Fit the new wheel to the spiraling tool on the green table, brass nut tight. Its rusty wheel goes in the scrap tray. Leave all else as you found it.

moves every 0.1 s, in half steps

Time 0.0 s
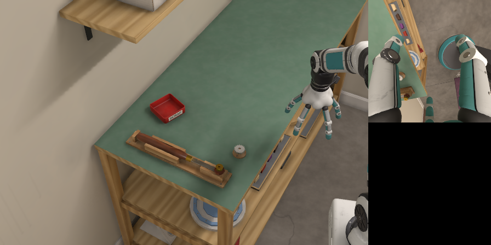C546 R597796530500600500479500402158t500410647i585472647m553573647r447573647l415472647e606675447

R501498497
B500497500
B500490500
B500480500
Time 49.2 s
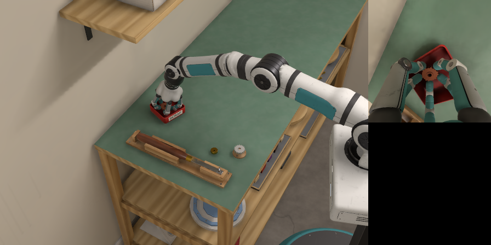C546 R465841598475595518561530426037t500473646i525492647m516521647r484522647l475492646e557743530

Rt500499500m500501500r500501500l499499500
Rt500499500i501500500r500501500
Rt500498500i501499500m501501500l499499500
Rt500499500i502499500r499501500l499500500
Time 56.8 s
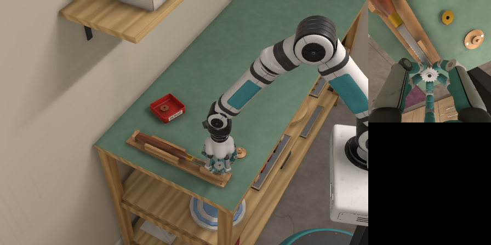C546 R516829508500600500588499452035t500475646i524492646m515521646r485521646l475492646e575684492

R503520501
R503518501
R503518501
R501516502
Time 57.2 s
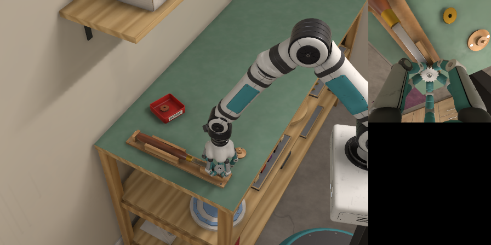C546 R516833508500600500588500452035t500475646i524492646m515521646r485521646l475492646e572686493

R503512501
R503504501
hold
Ri489506494
hold
Rt500506498i491505496m495492496r505492496l508503496
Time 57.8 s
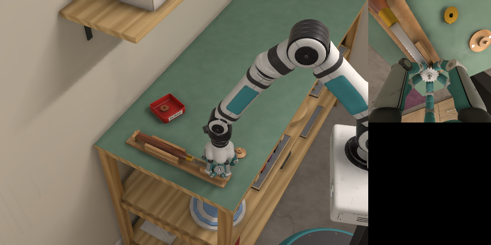C546 R516834508500600500588500452035t500475646i524492646m515521646r485521646l475492646e571687493

Rt500502499i497501499m498497499r502497499l503501499
Rt500499500i500499500m501500500r500501500l499500500
Rm501500500
Rt500499500i501500500m501501500r500501500l499500500
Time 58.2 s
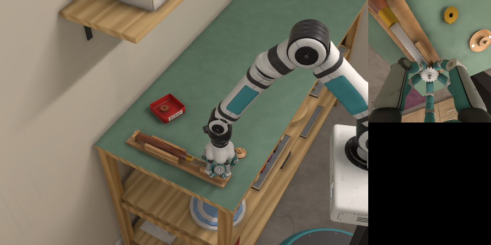C546 R516834508500600500588500452038t500474646i525491647m516522647r484523647l474491646e571687493

Rt500499500r499501500l499500500
Rt500497500i503500500m502503500r498502500l497499500
Rt500496500i503499499
Rt500495501m502504500
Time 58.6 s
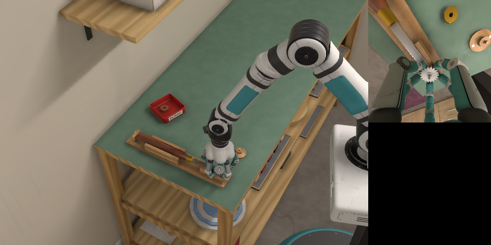C546 R516834508500600500588500452042t500472646i527491646m517524646r483524646l471491646e571687493

Rt500496501m502503500
R501498502
R501488502m501500500
R502474503m500499500l501500500
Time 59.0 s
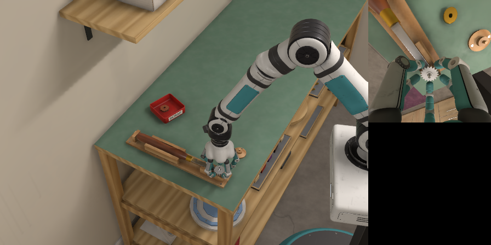C546 R516833508500600500588500452047t500469646i528490646m519526647r482525647l471490647e572686493

R502452511500502500500i501500501l501500500
R500440524500506500500l499500500
R494456559500514500500l499500500
R491482593500520500500
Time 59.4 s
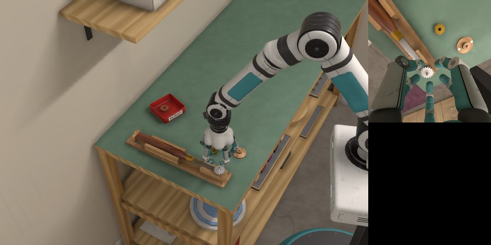C546 R515823518500600500584500446046t500469647i529490647m519525646r482525647l470490647e577682494

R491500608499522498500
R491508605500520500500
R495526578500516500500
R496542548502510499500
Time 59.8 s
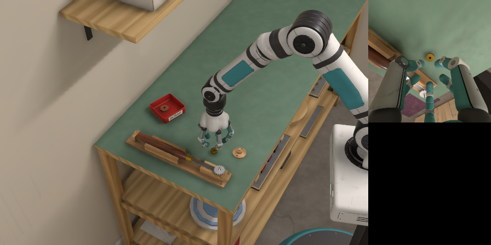C546 R513827537501600499576499435046t500469647i530490647m519525646r482525647l470490647e574688505

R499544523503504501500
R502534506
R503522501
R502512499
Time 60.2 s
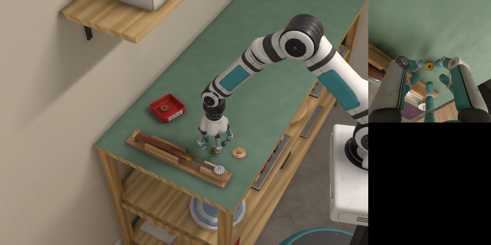C546 R513834539500600500575500434046t500469647i529490647m519525646r482525647l470490647e570693508

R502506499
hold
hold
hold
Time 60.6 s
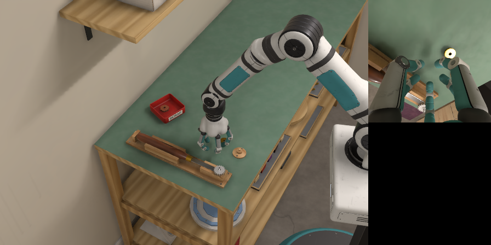C546 R513835539500600500575500434046t500469647i530490647m519525646r482525647l470490647e570694508

hold
R506498506500502500500
R513498513500504500500
R521498520500506500500
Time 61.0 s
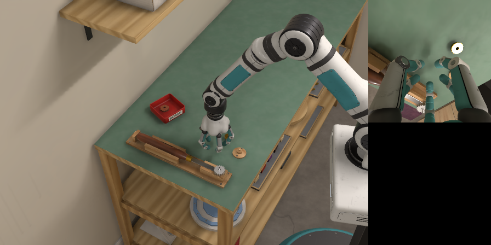C546 R515835541500600500574500433046t500469647i529490647m519525646r482525647l470490647e570693509

R524498525500508500500
R521498524500506500500
R518498519500504500500
R513500513500504500500
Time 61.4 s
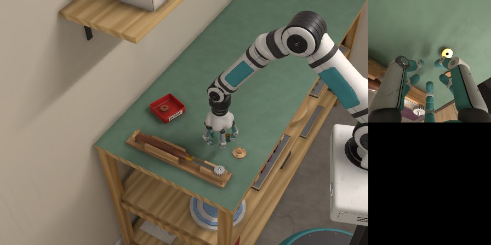C546 R519835546500600500571500430046t500469647i529490647m519525646r482525647l470490647e573693511

R509500506
R504498502
hold
hold
hold
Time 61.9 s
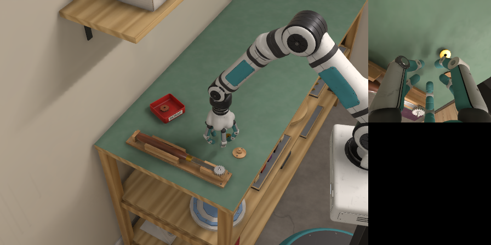C546 R519835546500600500571500429046t500469647i529490647m519525646r482525647l470490647e573693512

R508498509500504500500
R517498518500506500500
R526500528500508500500
R532500536500510500500
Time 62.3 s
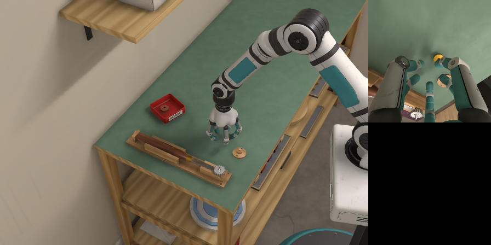C546 R523835551500600500567500426046t500469647i529490647m519525646r482525647l470490647e574693514

R528498534500510500500
R522498526500508500500
R516498516
R508498509500502500500
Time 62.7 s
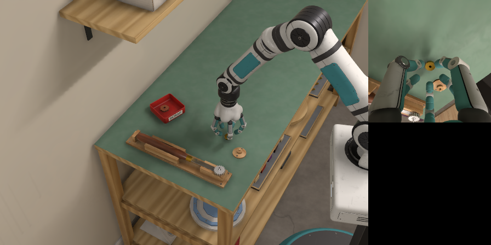C546 R527835556500600500563499423046t500469647i529490647m519525646r482525647l470490647e577692517

R505498504
R503498501
hold
hold
R502508499t500503500i496502500m498498500r502497500l503501500
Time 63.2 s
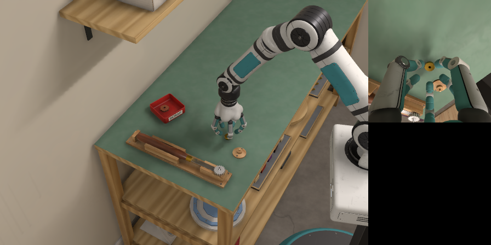C546 R527835556500600500563499422046t500469647i529490647m519525646r482525647l470490647e577692517

R502520499t500505500i494502500m497496500r503496500l505501500
R503532501t500505500
R503536501t500505500i495501499m497496500r503496500l505502500
R503530498t500505500i494502499m497496500r503496500l505502500
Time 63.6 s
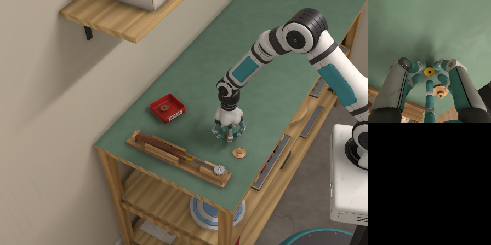C546 R527842556501600499563499422036t500474647i524492647m516521647r485521647l475491647e574696519

R502516499t500505500i494502500m497496500r503496500l505502500
R502506499t500505500m497496500r503496500l505502500
Rt500505500i495502500m497496500r503496500l505502500
Rt500505500i494502500m497496500r503495500l505502500
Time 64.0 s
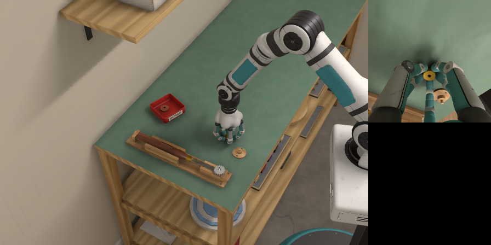C546 R527844556501600500563499422025t500480647i519494647m513517647r488517647l480494647e573698520

Rt500501500i499500500m497496500r502497500l503501500
R503496501t500501499i497501499m499499499r501498499
R502490499t500505497i493502496m496495497r504494496l507502496
R502476499t500509496i488504494m494492495r507490494l511504494
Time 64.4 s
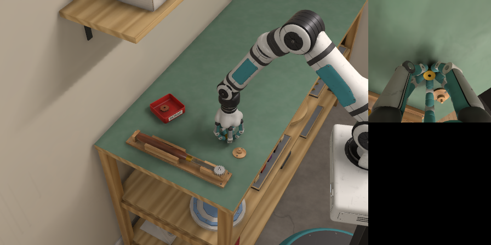C546 R527843556500600500563499422023t500481647i518494648m511515647r489516647l481494648e574697520

R502452499t500510495i485505492m492490493r508488492l514504492
R503430498
R500414490500498500500i486504492m493490493
R496410476500496500500r508489493
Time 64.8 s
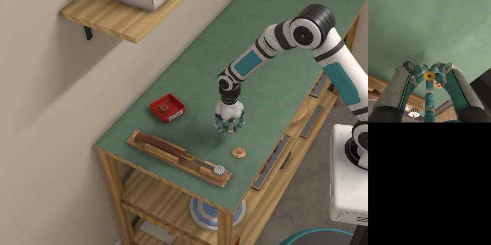C546 R527829555500600500563500423021t500482646i517495647m511515646r489515647l482494647e579689515

R489428447500490500500m494490494
R482456420500482500500
R478480404500478500500
R478492399500476500500
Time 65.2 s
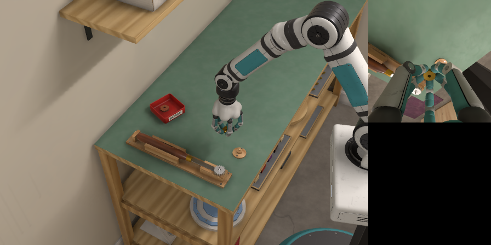C546 R523819540500600501572500431021t500482646i517495647m511515646r489515647l482494647e583681504

R478498399499476498500
R477498402497476499500
R480498407498478501500
R483500417498480501500
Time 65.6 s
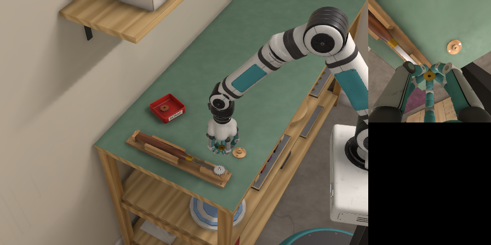C546 R518819518500600501583500445021t500482646i517495647m511515646r489515647l482494647e582680494

R487506439498484501500
R493512461498488501500
R497514481
R500512493
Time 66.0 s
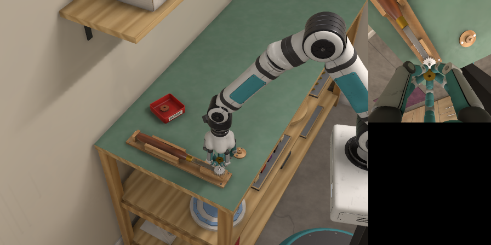C546 R516821508500600500588500453021t500482646i517495647m511515646r489515647l482494647e579680491

R503506501
hold
hold
hold
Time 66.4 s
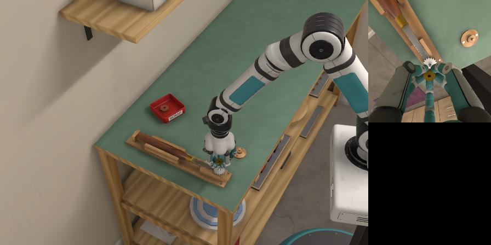C546 R516822508500600500588500452021t500482646i517495647m511515646r489515647l482494647e579681491

R501506502
R502514503
R504520502
R504522502
